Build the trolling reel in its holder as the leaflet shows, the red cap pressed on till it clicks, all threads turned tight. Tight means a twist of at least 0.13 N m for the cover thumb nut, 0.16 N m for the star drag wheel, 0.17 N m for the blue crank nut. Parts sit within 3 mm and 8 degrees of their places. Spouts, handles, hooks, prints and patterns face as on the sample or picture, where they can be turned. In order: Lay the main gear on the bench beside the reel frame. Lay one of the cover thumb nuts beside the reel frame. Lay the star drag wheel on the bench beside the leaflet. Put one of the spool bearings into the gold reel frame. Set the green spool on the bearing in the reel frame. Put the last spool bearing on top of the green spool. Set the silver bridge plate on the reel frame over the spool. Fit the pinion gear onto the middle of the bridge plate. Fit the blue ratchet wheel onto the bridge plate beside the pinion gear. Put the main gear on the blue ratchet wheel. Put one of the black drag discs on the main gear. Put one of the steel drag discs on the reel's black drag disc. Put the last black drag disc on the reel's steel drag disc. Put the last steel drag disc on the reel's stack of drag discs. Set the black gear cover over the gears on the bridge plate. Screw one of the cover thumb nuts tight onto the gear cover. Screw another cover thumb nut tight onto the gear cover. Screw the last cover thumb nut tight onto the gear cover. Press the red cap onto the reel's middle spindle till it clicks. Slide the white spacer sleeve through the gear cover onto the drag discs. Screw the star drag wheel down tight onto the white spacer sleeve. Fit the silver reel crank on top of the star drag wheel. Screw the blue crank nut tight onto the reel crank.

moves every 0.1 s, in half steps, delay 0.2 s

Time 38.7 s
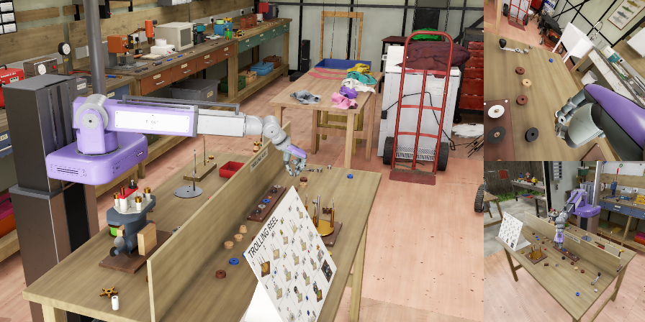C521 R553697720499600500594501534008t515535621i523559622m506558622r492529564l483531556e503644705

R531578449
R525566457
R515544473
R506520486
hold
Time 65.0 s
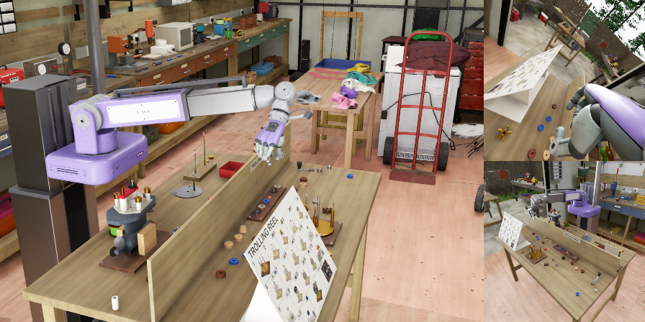C521 R525653634500600500449500414018t517522605i517574605m506536587r491531578l482532570e512606665

B458500499
B447500499
B440500499
B437500500
B438500499
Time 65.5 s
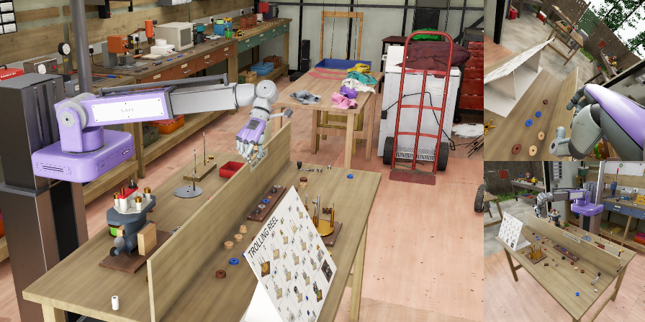C521 R507652641500600500449500414018t517522605i517574605m506536587r491531578l482532570e496606670

B442500499
B449500499
B461500500
B474500500
hold
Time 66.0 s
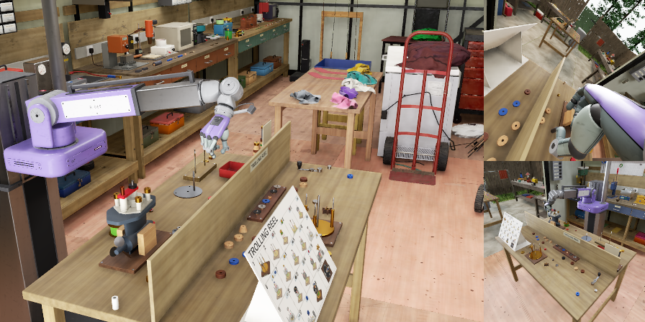C521 R479652651500600500449500414018t517522605i517574605m506536587r491531578l482532570e468606680

B497495500
B500487500
B497477500
B496468500
B495459500
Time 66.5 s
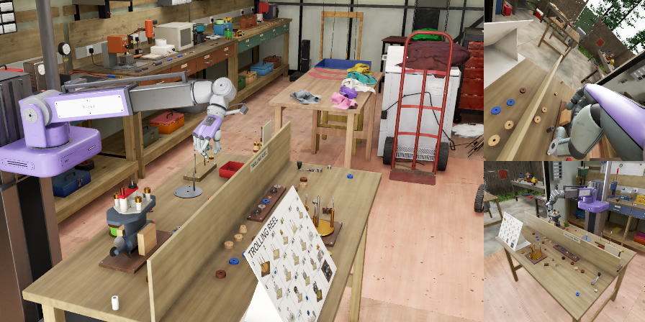C521 R475653649499600500449500414018t517522605i517574605m506536587r491531578l482532570e461606681

B494452500
B493445500
B492439500
B492433500
B491429500
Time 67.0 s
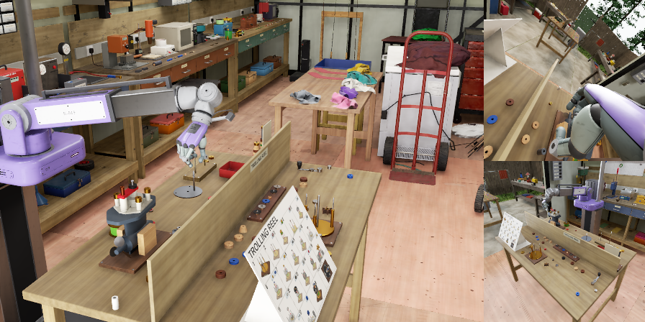C521 R463653628500600500449500414018t517522605i517574605m506536587r491531578l482532570e451606661

B491427501
B491427501
B492428500
B491429500
B491432500
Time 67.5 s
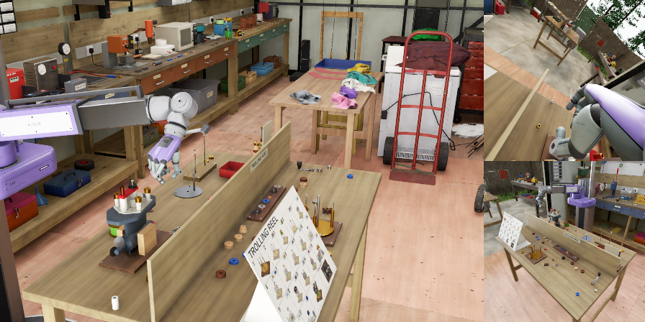C521 R446652596500600500449500414018t517522605i517574605m506536587r491531578l482532570e434606630

B492437500
B493442500
B494449500
B495456500
B496465500
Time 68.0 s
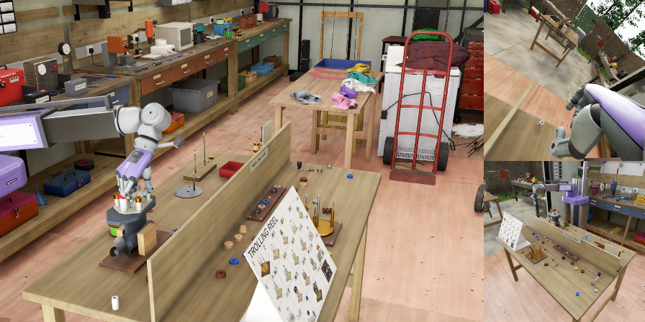C521 R430653566500600500449500414018t517522605i517574605m506536587r491531578l482532570e418606599

B497475500
B498484500
B499492501
B499496504
B500493509
